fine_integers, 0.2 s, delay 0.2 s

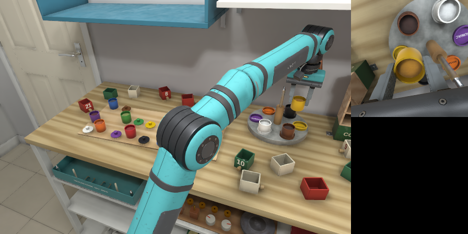R 652 -610 155, 0 0 -100, 42 91 1, 44. Camera -154 -244 641, 82 10 -57, 8 -100 -6
65216,-60996,15466,6696,30666,73,4354

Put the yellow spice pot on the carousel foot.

66386,-64570,8897,6296,30766,89,3380
